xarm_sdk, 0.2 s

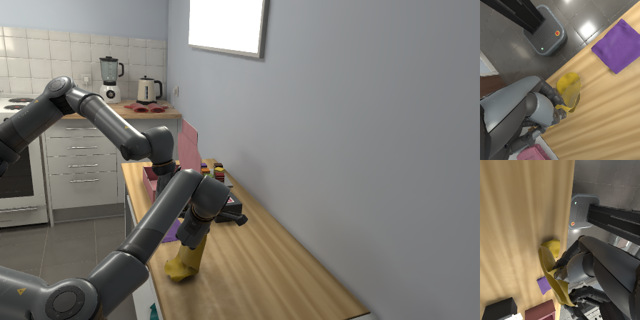R 629 -60 976, 38 81 -45, -63 -13 -77, 0, tips 15 42 124, 24 52 125, 6 53 126, -13 48 121. L 610 19 1011, 77 -9 -63, 64 12 76, 0, tips 17 -42 123, 24 -55 124, 6 -52 125, -13 -48 121. Base. Camera 368 -857 1478, 39 86 -32, 92 -39 9
right.set_servo_cartesian([628.6, -59.6, 975.5, -120.2, 27.6, -39.9])
right.set_gripper_position(0)
right.move_thumb(14.8, 41.9, 124.1)
right.move_index(23.9, 51.6, 125.3)
right.move_middle(5.6, 52.8, 126.3)
right.move_ring(-12.7, 48.0, 120.8)
left.set_servo_cartesian([610.4, 19.3, 1010.6, 129.5, 8.6, 90.3])
left.set_gripper_position(0)
left.move_thumb(16.6, -42.5, 122.5)
left.move_index(24.3, -55.4, 124.2)
left.move_middle(5.6, -51.9, 125.0)
left.move_ring(-12.6, -47.7, 120.7)
base.move(0.0, 0.0, 0.0)

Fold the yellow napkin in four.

right.set_servo_cartesian([638.9, -58.6, 966.8, -120.3, 27.6, -40.4])
right.move_thumb(21.8, 77.0, 106.4)
right.move_index(21.8, 29.8, 115.0)
right.move_middle(5.6, 39.2, 119.3)
right.move_ring(-12.2, 48.2, 120.5)
left.set_servo_cartesian([621.2, 20.1, 1001.5, 129.2, 9.1, 89.9])
left.move_thumb(20.6, -70.3, 108.6)
left.move_index(23.2, -38.2, 116.2)
left.move_middle(5.6, -40.9, 118.9)
left.move_ring(-12.7, -47.7, 120.7)
